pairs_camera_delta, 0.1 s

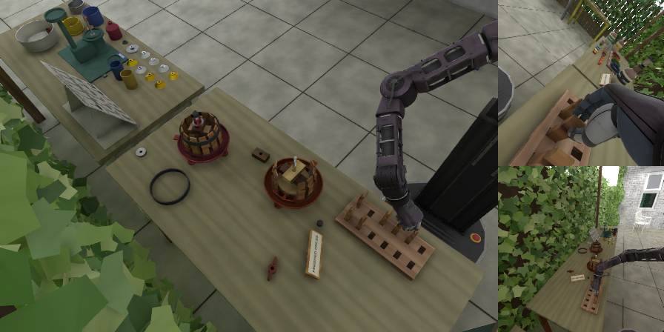R 478 171 1018, 7 55 83, 71 56 -42, 16, tips 13 25 105, 20 54 106, 5 54 105, -8 34 56, -18 33 50. Base. Camera 1082, -7 -55 -83

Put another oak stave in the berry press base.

position x=+2 y=+5 z=+7 grip=-12 thumb thumb_x=+0 thumb_y=+6 thumb_z=+0 index index_x=+0 index_y=-8 index_z=+0 middle middle_x=+0 middle_y=-5 middle_z=+0 ring ring_x=+0 ring_y=+0 ring_z=+0 little little_x=+0 little_y=+0 little_z=+0 | base forward=+0 left=+0 turn_left=+0.0
